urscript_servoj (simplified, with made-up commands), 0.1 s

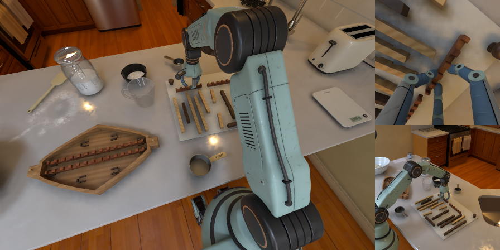R joints 0 39 76 0 58 3, 585 -2 32, 0 0 -100, 100 -5 0, 28, tips 0 -7 147, 24 16 147, -25 16 146. Torso joints 276. Base. Camera 37 190 596, 49 -15 -86, -30 -96 0
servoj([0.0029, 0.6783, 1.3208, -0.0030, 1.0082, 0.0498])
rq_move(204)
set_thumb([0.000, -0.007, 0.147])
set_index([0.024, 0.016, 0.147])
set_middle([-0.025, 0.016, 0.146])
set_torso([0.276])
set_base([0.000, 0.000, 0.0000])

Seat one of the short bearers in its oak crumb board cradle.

servoj([0.0026, 0.6787, 1.3207, -0.0039, 1.0079, 0.0505])
rq_move(231)
set_thumb([0.000, 0.004, 0.140])
set_index([0.022, 0.009, 0.145])
set_middle([-0.024, 0.010, 0.145])
